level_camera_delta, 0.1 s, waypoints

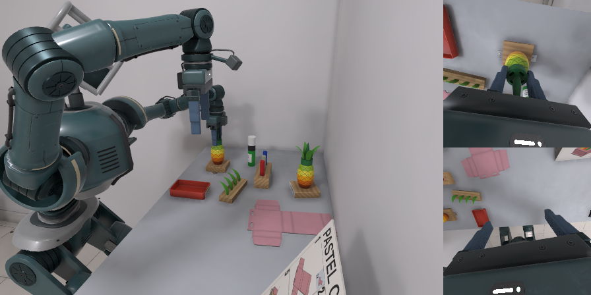R -54 177 648, 0 100 0, -11 0 -99, 110. L -31 408 1160, 0 100 0, 35 0 94, 39. Base. Camera 535, -1 35 94, 100 3 0

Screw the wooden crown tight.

R500500500 L501499500500499500511 B500500500
